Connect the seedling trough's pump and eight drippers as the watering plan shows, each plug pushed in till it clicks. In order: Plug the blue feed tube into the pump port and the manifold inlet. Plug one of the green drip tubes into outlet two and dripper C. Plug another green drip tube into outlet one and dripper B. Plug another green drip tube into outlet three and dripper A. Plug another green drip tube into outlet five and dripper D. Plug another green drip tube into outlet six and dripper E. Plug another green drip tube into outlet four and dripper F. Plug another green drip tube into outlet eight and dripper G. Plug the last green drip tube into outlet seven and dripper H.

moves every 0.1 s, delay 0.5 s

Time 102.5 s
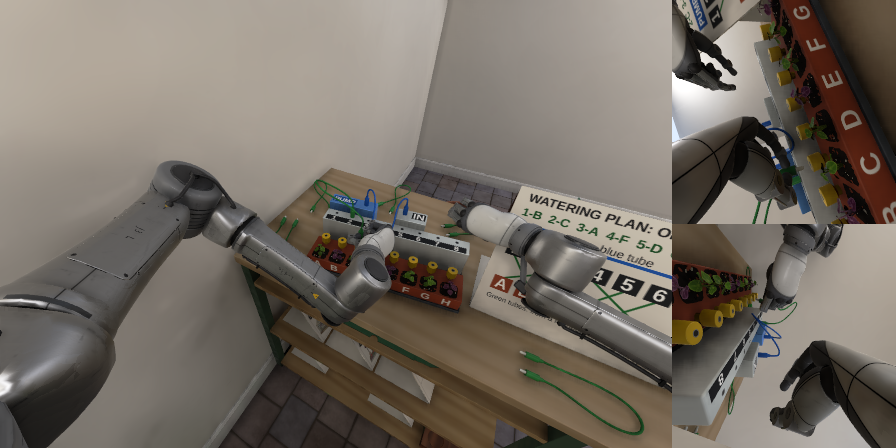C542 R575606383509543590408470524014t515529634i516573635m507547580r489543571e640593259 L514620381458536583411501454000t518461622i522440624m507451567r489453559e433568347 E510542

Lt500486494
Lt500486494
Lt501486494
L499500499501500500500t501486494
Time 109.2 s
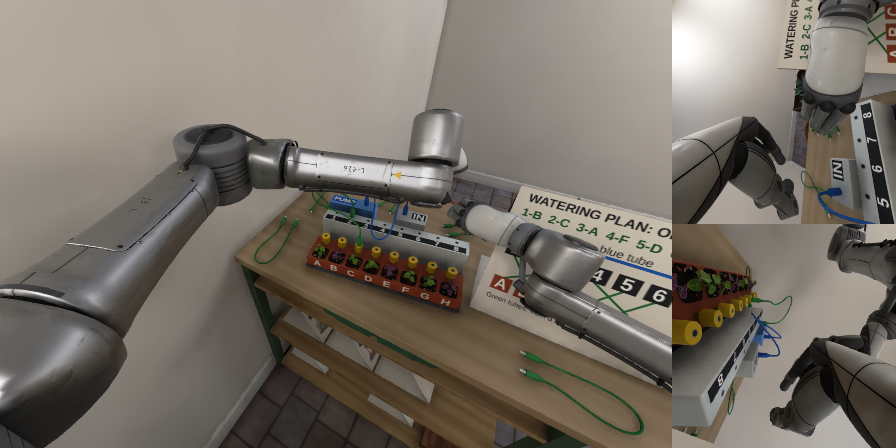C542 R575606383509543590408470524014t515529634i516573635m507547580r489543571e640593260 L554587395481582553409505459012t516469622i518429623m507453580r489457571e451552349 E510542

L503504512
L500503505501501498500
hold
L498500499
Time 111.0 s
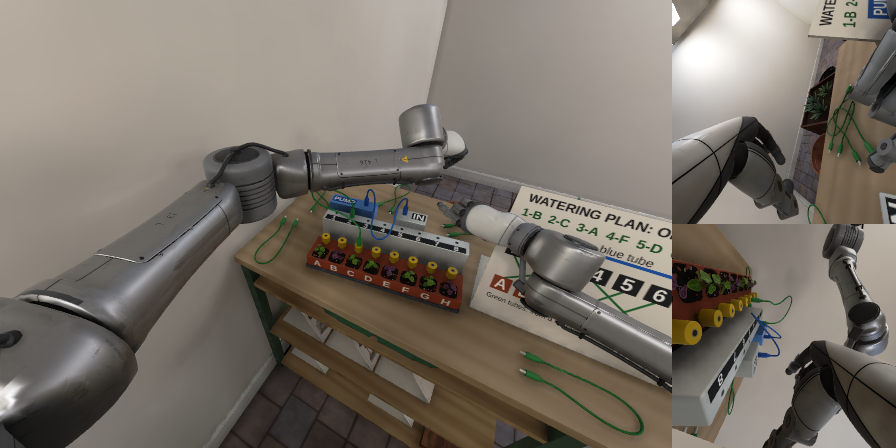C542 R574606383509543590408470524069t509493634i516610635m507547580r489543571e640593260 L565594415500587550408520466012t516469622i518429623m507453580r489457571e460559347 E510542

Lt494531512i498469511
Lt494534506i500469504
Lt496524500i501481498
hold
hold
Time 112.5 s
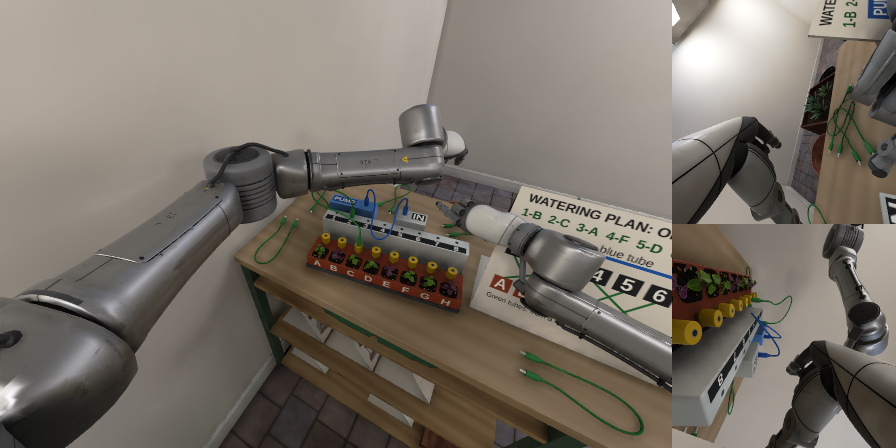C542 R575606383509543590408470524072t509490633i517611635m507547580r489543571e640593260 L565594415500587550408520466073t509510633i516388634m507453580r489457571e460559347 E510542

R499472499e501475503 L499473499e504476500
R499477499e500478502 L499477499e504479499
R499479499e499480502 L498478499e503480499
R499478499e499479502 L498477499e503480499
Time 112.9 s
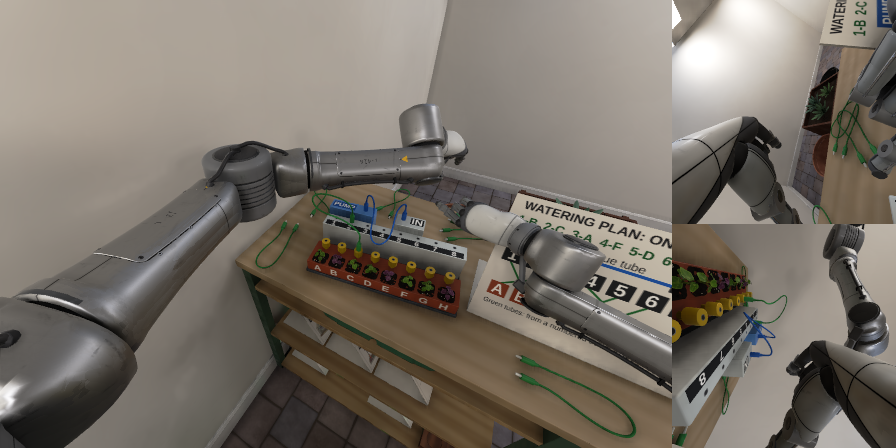C542 R574605383509543590408470524072t509490633i517611635m507547580r489543571e640593260 L565593415500587550408520466073t509510633i516388634m507453580r489457571e460559347 E510542

R498478499e499479502 L498478499e503479499
R498477499e499479502 L498478498e504479499
R499476499e499479502 L499477498e504478499
R499477499e499479502 L499477499e504479499
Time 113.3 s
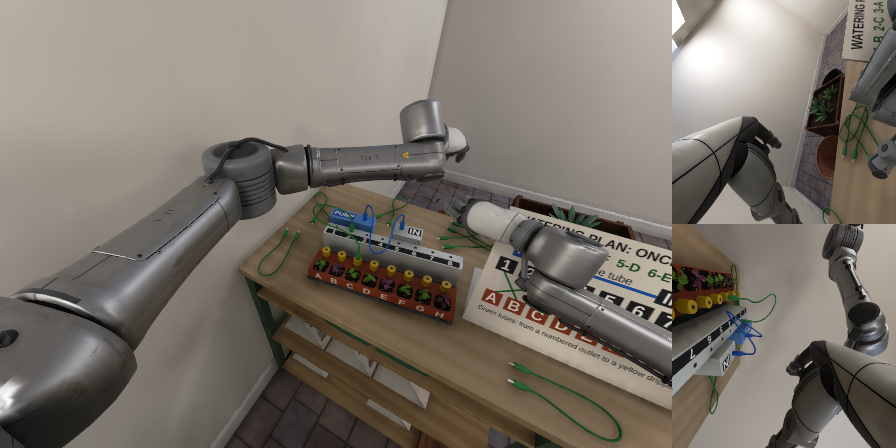C542 R574604383509543590408470524072t509490633i517611635m507547580r489543571e641591260 L565592415500587550408520466073t509510633i516388634m507453580r489457571e460558347 E510542

R499478499e499478502 L498477499e504479499
R499477499e499478502 L498477499e503478499
R498476499e499478502 L498477499e504478499
R498476499e499478502 L499476498e504477499
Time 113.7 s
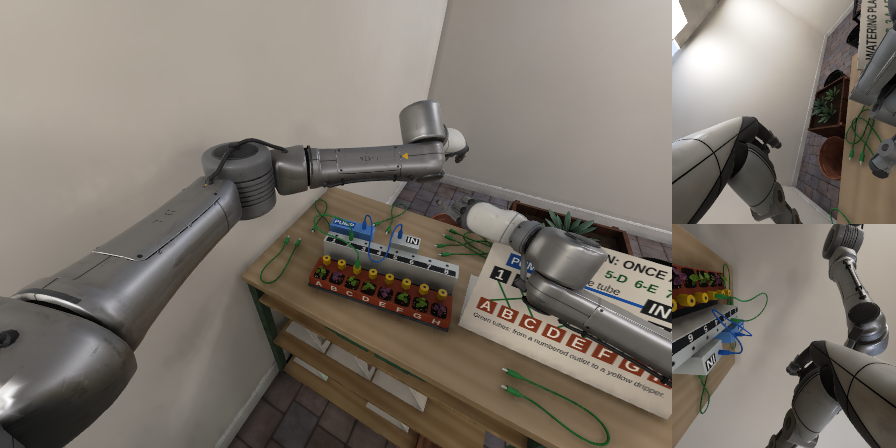C542 R574604383509543590408470524072t509490633i517611635m507547580r489543571e641591260 L565592415500587550408520466073t509510633i516388634m507453580r489457571e460558347 E510542

R499476499e499477503 L499476498e504477499
R499476499e499477502 L499476499e504478499
R499476499e499477502 L498476499e504478499
R498476499e499477502 L498475498e503477499
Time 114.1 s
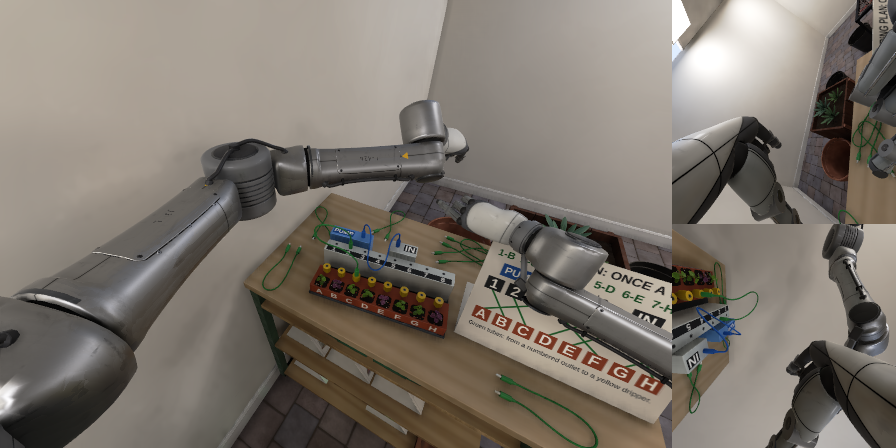C542 R574604383509543590408470524072t509490633i517611635m507547580r489543571e640592260 L565592415500587550408520466073t509510633i516388634m507453580r489457571e460558347 E510542

R498477499e498479502 L498477498e503478499
R498482499e497482501 L498482499e504481499
R499487499e498488501 L498488499e504487499
Re499494502 Le504494499
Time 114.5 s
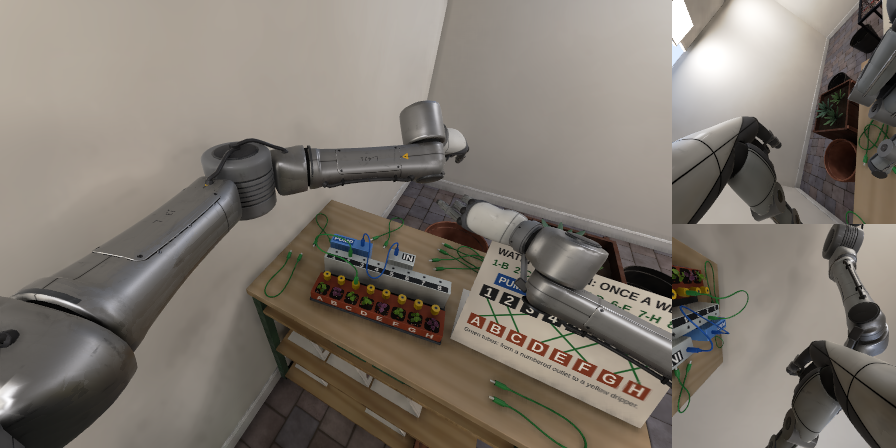C542 R574604383509543590408470524072t509490633i517611635m507547580r489543571e640592260 L565592415500587550408520466073t509510633i516388634m507453580r489457571e460558347 E510542

hold
R499498499 L499497499
hold
hold
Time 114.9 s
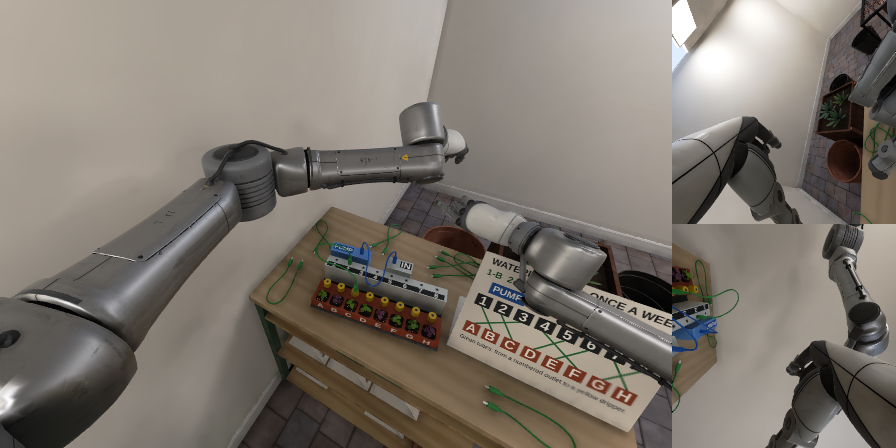C542 R574605383509543590408470524072t509490633i517611635m507547580r489543571e640593260 L565593415500587550408520466073t509510633i516388634m507453580r489457571e460559347 E510542

hold
hold
B500500502
B500500513
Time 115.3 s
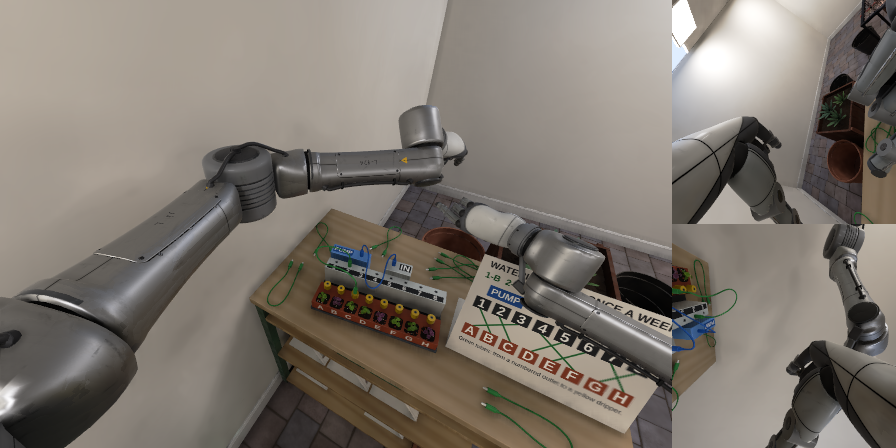C542 R574606383509543590408470524072t509490633i517611635m507547580r489543571e640593259 L565594415500587550408520466073t509510633i516388634m507453580r489457571e460559347 E510542

B500500530
B500499547
B500499559
B500500566
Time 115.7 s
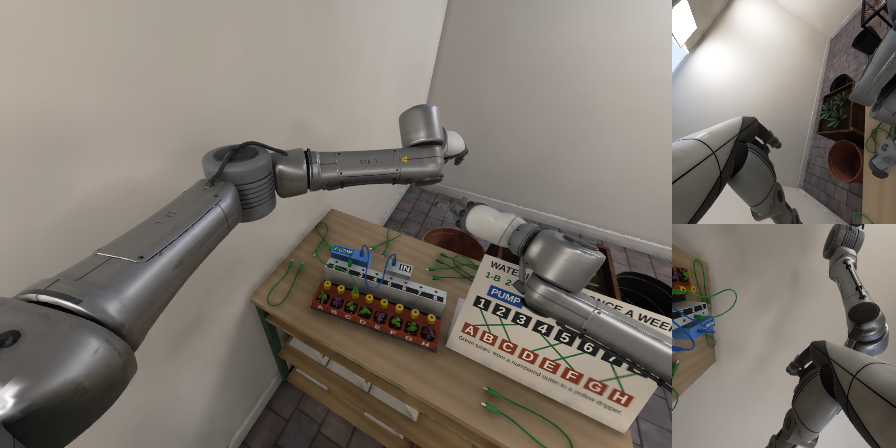C542 R574606383509543590408470524072t509490633i517611635m507547580r489543571e640593259 L565594415500587550408520466073t509510633i516388634m507453580r489457571e460559347 E510542

B500500566
B500500559
B500499546
B500500529
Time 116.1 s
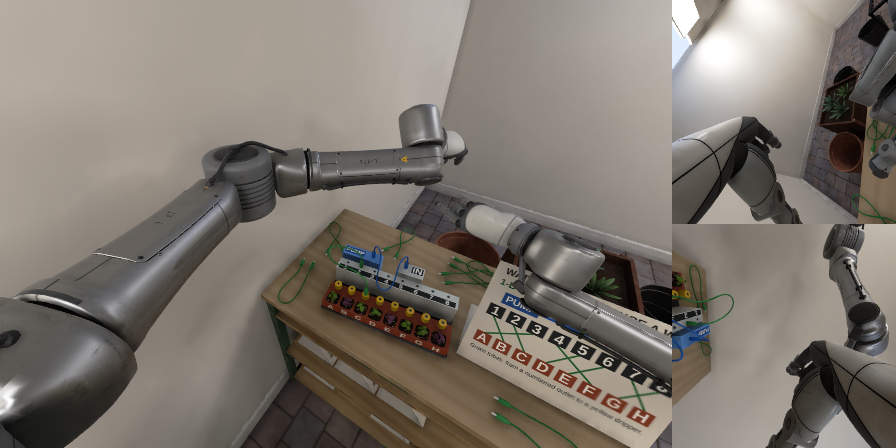C542 R574606383509543590408470523072t509490633i517611635m507547580r489543571e639593260 L565594415500586550408520466073t509510633i516388634m507453580r489457571e459559347 E510542

hold
hold
hold
hold
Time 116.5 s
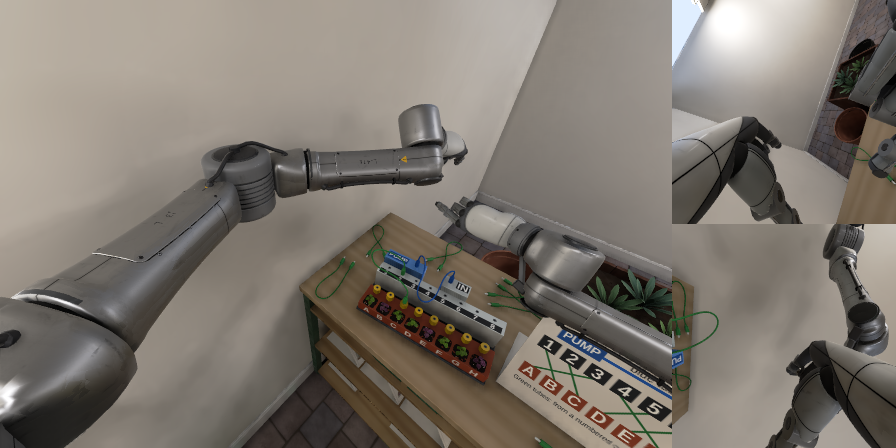C542 R574606383509543590408470524072t509490633i517611635m507547580r489543571e641593259 L565594415500587550408520466073t509510633i516388634m507453580r489457571e460559346 E510542

hold
hold
hold
hold
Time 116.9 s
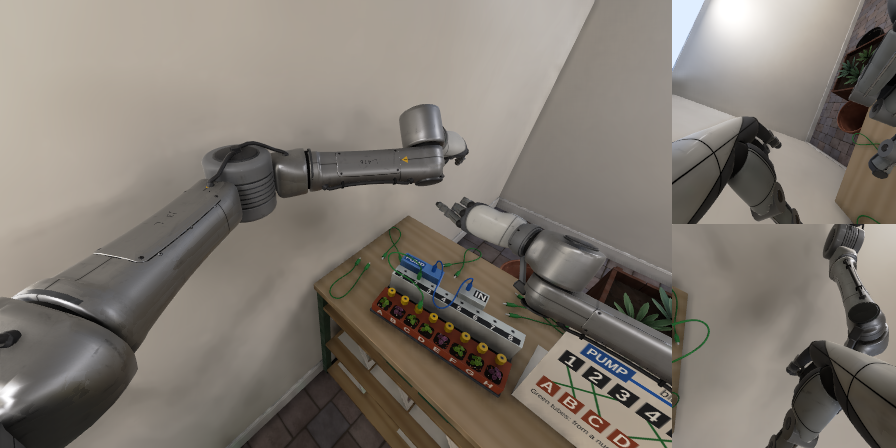C542 R575606383509543590408470524072t509490633i517611635m507547580r489543571e640593259 L565594415500587550408520466073t509510633i516388634m507453580r489457571e460559347 E510542

hold
hold
E496500
E478500
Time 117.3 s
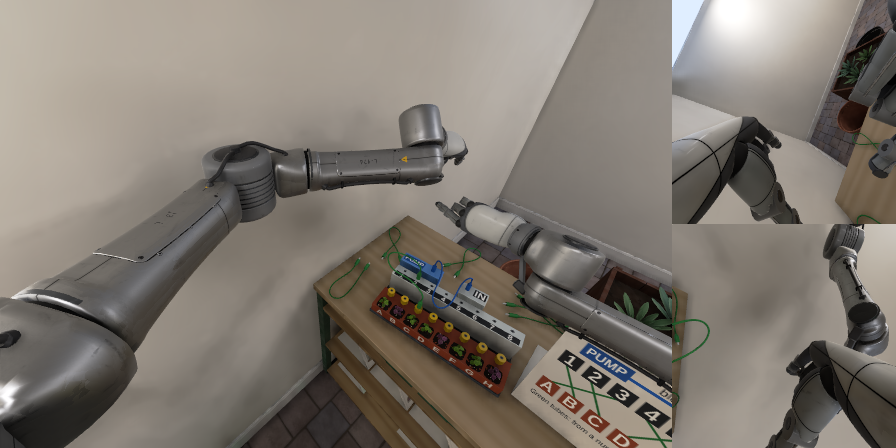C542 R574606383509543590408470524072t509490633i517611635m507547580r489543571e640593259 L565594415500587550408520466073t509510633i516388634m507453580r489457571e460559347 E510542

E448500
E413500
E382500
E363500
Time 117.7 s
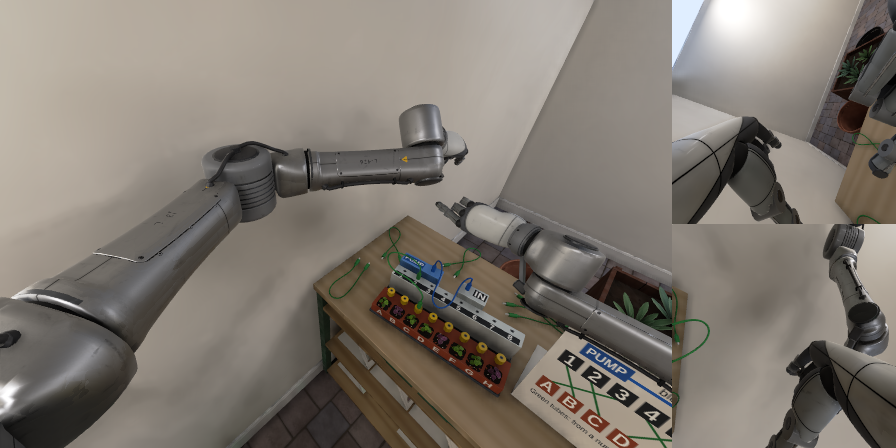C542 R574606383509543590408470524072t509490633i517611635m507547580r489543571e640593259 L565594415500587550408520466073t509510633i516388634m507453580r489457571e460559347 E510542

E359500
E370500
E396500
E432500
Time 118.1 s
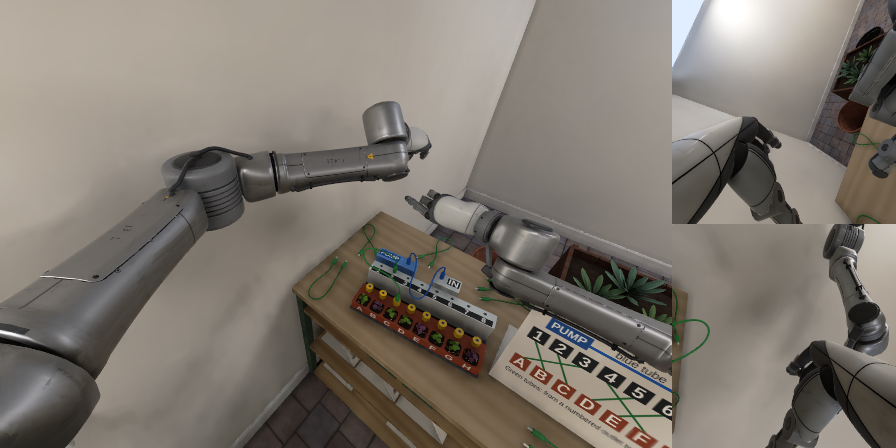C542 R549606393494543590405470508072t509490633i517611635m507547580r489543571e634593282 L535594423492587549415520452073t509510633i516388634m507453580r489457571e442559339 E500542

hold
hold
hold
hold
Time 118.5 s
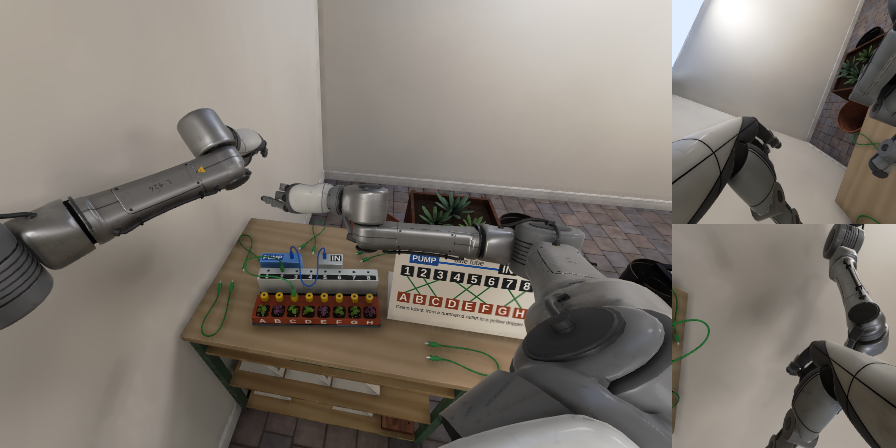C542 R457606396447543573415470456072t509490633i517611635m507547580r489543571e588593347 L428594413467587537454520413073t509510633i516388634m507453580r489457571e395559292 E468542

hold
hold
hold
hold
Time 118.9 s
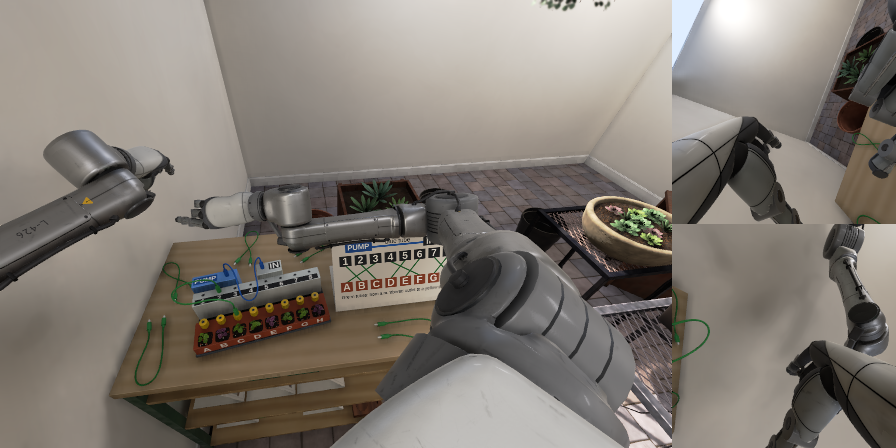C542 R421606381431543558428470438072t509490633i517611635m507547580r489543571e560593365 L389594392459587529475520405073t509510633i516388634m507453580r489457571e385559267 E454542

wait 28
R508501494495504501500t501504501i500499500
R518504490490508503500t501508501i499495501
R528510486487510504500t502511501i500493500
R534516485486510504500t502511500i500493499
R538521485485511504500t502510499i500495499
R539524485485512505500t502510495i500494499
R540526485485512505500t502510492i500492496
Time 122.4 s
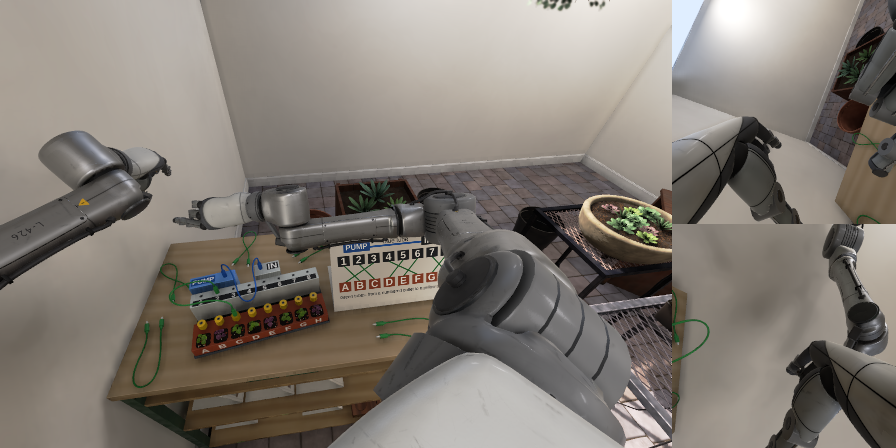C542 R421606381432545558427468439071t509491633i517610635m507547580r489543571e560594364 L388594391459587529476520405073t509510633i516388634m507453580r489457571e385559266 E454542

R540528486485511504500t503510490i500490493
R541529487485511503500t502510493i500490490
R541529487485512503500t502510496i500491492
R542529487485512504500t501507499i500491495
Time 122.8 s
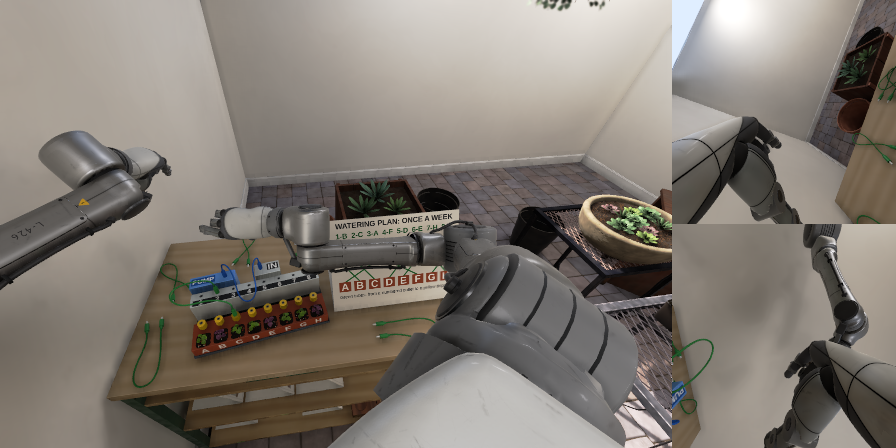C542 R434612376438553557422453458052t511505634i516599636m507547580r489543571e571607352 L388593391459587529475520405073t509510633i516388634m507453580r489457571e385559266 E454542

R542529488485511504500i501490499
R542529489485511503500i501495500
R541529489484511503500t501502500i501495500
R541529489484511503500t501503500i501495500
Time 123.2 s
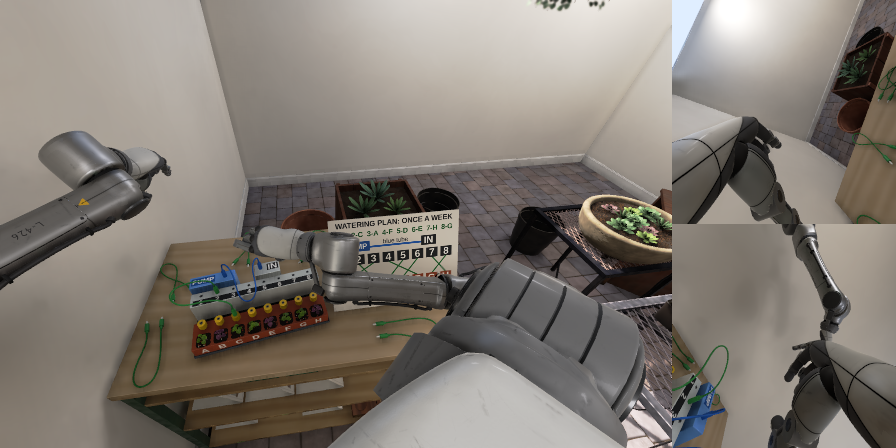C542 R451624370443562554420442482032t514519623i516587628m507547580r489543571e584619330 L388594392459587529476520405073t509510633i516388634m507453580r489457571e385559267 E454542

R541529490485511503500t500504500i500496500
R541528491485511503500t500501500i500499500
R541527491484511503500t501507498i501493497m500500499r500500499
R540527491484511503500t500501500i500499500m500500501r501500500
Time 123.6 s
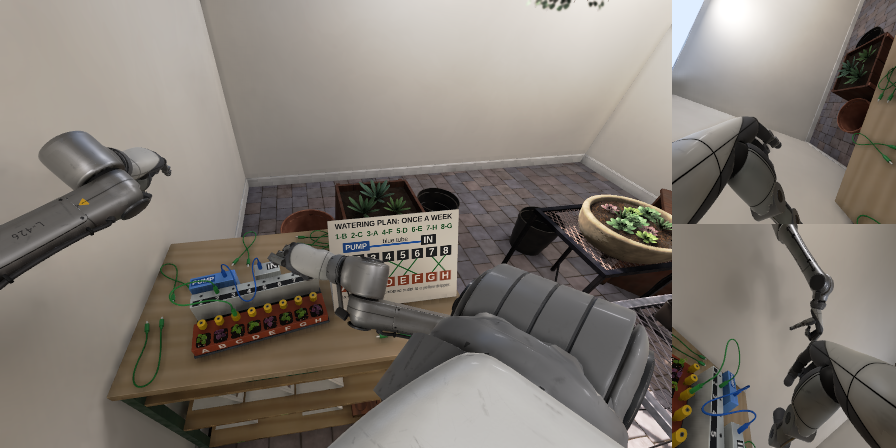C542 R468636366447571548423437508020t515525622i517575624m507547580r489543571e594625307 L388594392459587529476520405073t509510633i516388634m507453580r489457571e385559267 E454542

R540526491485511503500t500503499i500497499m500501500r500500499
R539526491485511502500t500499501i499503501m500500501r500500501
R538525492484511502500
R538524492484511502500
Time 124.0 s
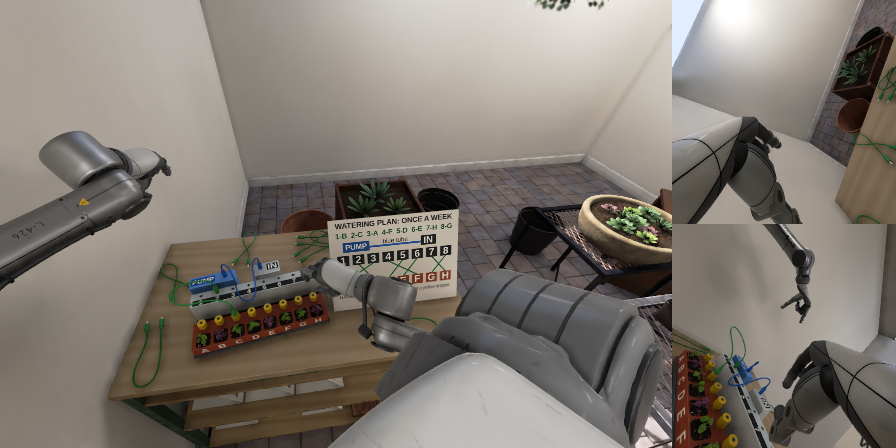C542 R485649362450578538429438534015t516528622i518571624m507547580r489543571e601624287 L388594392459587529475520405073t509510633i516388634m507453580r489457571e385559267 E454542

R538523492484511503500
R537523493485511503500
R535523493485511502500
R535522493485511502500
